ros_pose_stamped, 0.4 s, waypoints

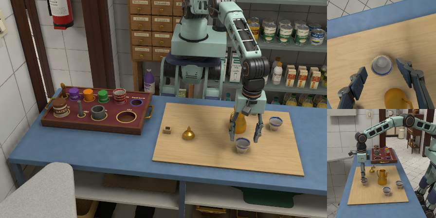R 671 232 87, 0 0 -100, 3 -100 0, 72. Base. Camera 1681 76 904, -81 -11 -58, -14 99 0
pose: {position: {x: 0.6714, y: 0.2321, z: 0.0870}, orientation: {x: -1.000, y: -0.014, z: -0.002, w: 0.000}}
gripper: {position: 0.0718}
base: {forward: 0.0000, left: 0.0000, turn_left: 0.000}

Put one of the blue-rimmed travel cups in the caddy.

pose: {position: {x: 0.6701, y: 0.2322, z: 0.0628}, orientation: {x: -1.000, y: -0.014, z: -0.002, w: 0.000}}
